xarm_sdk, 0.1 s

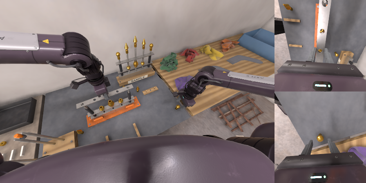R 373 -342 930, 0 0 -100, 100 5 0, 52. L 408 135 1086, 0 -2 -100, 95 31 -1, 28. Base. Camera 126 -9 1520, 55 -6 -83, -11 -99 0
right.set_servo_cartesian([372.9, -341.5, 929.9, 179.8, -0.1, 93.0])
right.set_gripper_position(403)
left.set_servo_cartesian([408.3, 135.3, 1085.5, -179.6, 0.9, 108.0])
left.set_gripper_position(215)
base.move(0.0, 0.0, 0.0)

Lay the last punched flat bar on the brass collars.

right.set_servo_cartesian([372.5, -341.8, 929.9, 179.8, -0.1, 93.0])
left.set_servo_cartesian([407.5, 134.5, 1064.0, -179.6, 0.9, 107.9])
left.set_gripper_position(0)
base.move(-0.1, -0.1, 0.0)
